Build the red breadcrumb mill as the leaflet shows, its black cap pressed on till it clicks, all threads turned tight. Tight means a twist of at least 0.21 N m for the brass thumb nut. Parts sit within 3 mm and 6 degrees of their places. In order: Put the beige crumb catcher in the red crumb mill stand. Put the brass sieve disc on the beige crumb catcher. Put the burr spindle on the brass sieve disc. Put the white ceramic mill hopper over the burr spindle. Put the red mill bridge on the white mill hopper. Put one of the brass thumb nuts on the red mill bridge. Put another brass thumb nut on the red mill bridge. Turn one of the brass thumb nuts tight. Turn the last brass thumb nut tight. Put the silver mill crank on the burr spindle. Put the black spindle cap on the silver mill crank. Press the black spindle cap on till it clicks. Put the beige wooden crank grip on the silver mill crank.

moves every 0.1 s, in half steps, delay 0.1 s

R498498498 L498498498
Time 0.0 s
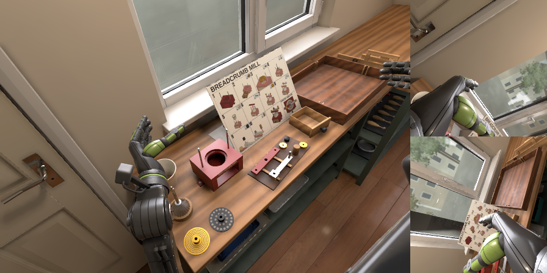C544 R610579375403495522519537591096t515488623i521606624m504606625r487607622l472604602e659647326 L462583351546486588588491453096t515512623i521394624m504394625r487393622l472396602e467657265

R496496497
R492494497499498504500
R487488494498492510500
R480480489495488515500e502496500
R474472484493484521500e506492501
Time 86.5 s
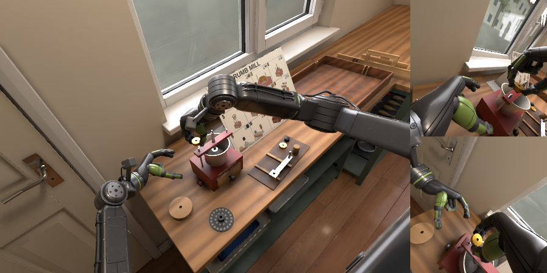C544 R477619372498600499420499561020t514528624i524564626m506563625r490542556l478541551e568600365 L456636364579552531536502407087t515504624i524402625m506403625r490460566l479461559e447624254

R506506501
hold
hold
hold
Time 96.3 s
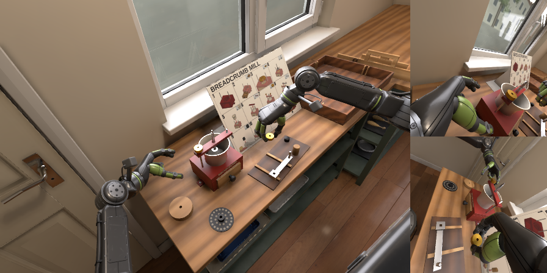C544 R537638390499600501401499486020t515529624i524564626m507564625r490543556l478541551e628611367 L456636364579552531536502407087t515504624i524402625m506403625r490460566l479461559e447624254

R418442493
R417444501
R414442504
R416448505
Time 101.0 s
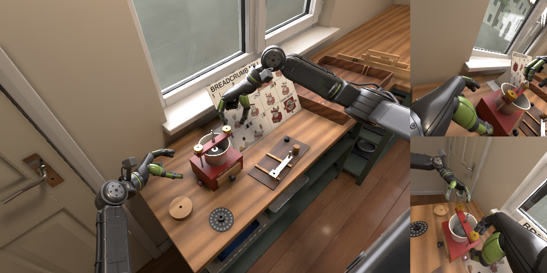C544 R509618391487595472403493524038t515520624i524573625m507574625r490541562l478539557e602606373 L456636364579552531536502407087t515504624i524402625m506403625r490460566l479461559e447625254

R536508500469550513500r500500502
R536510500471550516500r500500502
R537510498473548518500l500500501
R537510496474548520500r500499501
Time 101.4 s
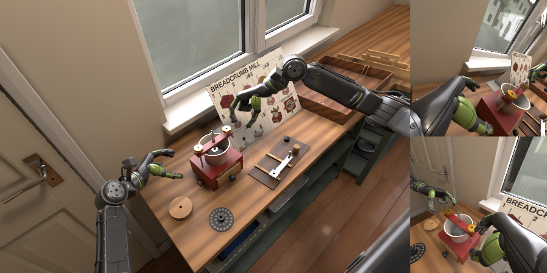C544 R516620391464585460420494559039t515520624i524573625m507574625r490541565l479539559e617612369 L456636364579552531536502407087t515504624i524402625m506403625r490460566l479461559e447624254

R537510496476548522500
R535510496478546523500
R531508495480542521500
R523506496483532516500
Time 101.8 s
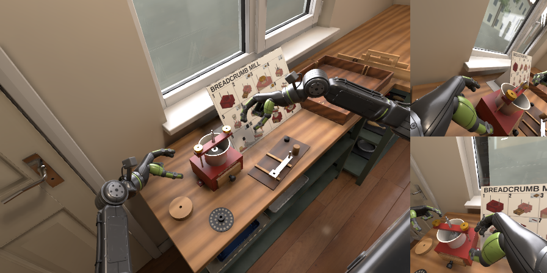C544 R523622391438569464447496585039t515520624i524573625m507574625r490540566l479539560e633618361 L456635364579552531536502407087t515504624i524402625m506403625r490460566l479461559e447624254

R515502496488522510500
R509500497495510505500
hold
R500498498500500500500
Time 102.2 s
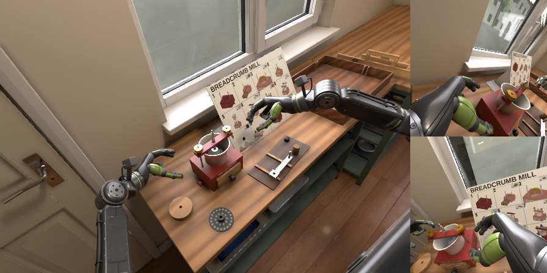C544 R526622391426560470463500593039t515520624i524573625m507574625r490540566l479539560e639621357 L456636364579552531536502407087t515504624i524402625m506403625r490460566l479461559e447624254

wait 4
R500498498
R498498498
hold
hold
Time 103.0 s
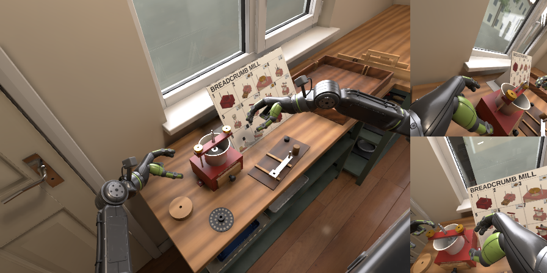C544 R526623391426560470463500593039t515520624i524573625m507574625r490540566l479539560e638621357 L456636364579552531536502407087t515504624i524402625m506403625r490460566l479461559e447624254

hold
B503497503
B512489510
B524479520
B533471527
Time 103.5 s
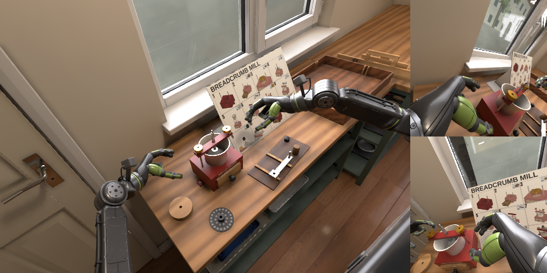C544 R524622391426561470461499592039t515520624i524573625m507574625r490540566l479539560e637621360 L455635364579552533537502407087t515504624i524402625m506403625r490460566l479461559e448624255

B536468528
B532472525
B522481518
B509492508
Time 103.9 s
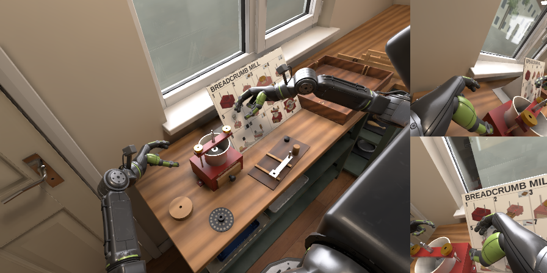C544 R517623410429560463454500589039t515520624i524573625m507574625r490540566l479539560e632621385 L450636377576553538544501410087t515504624i524402625m506403625r490460566l479461559e451624265

hold
hold
hold
hold
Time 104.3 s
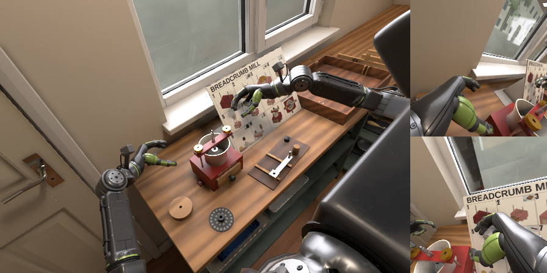C544 R515622409430561463453499588039t515520624i524573625m507574625r490540566l479539560e631621389 L449635375575552540546502411087t515504624i524402625m506403625r490460566l479461559e452625265

hold
hold
hold
hold
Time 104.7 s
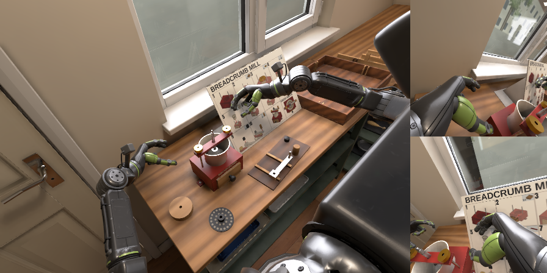C544 R515623411430560463453500588039t515520624i524573625m507574625r490540566l479539560e630621389 L449636377575552539545502411087t515504624i524402625m506403625r490460566l479461559e452624267

hold
R498498498504490499500 L511492498494498509500t500494500i500506500m500506500
R495496495509478497500 L525484496487496518500t500488500i500512500m500512500
R491494491513466494500 L540472492479494529500t500489500i500511500m500512500
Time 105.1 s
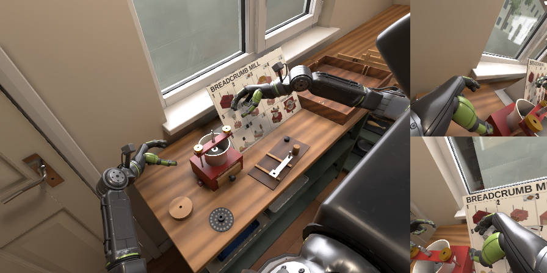C544 R515622410431561461450499587039t515520624i524573625m507574625r490540566l479539560e630621389 L450635376574555539546502411084t515503625i524404626m506404625r490460566l479461559e451624266

R490494488515454492500 L552464490473492540500t500489500i500511500m500512500
R488492486518446491500 L558462489470490546500t500489500i500512500m500512500
R486492486520444491500 L562462490470490548500t500490500i500511500m500507500
R484492483522444491500 L562460492468490549500t500492500i500505500m500505500
